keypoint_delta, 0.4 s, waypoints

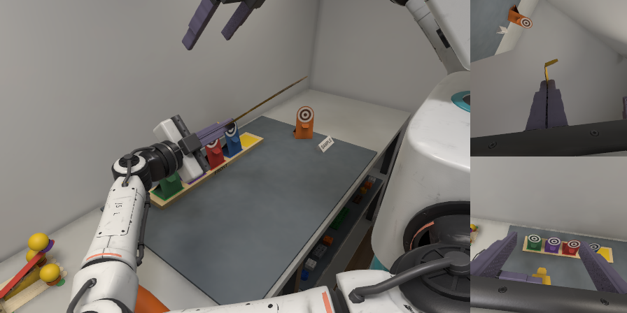R -55 124 668, -52 74 43, 63 0 78, 108. L -21 313 632, 64 -1 77, -50 -76 41, 0. Base. Camera 1412, 0 53 84, 100 1 0

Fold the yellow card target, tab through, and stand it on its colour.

R499498501498498500498498500 L500501499494512505505486496 B500500500
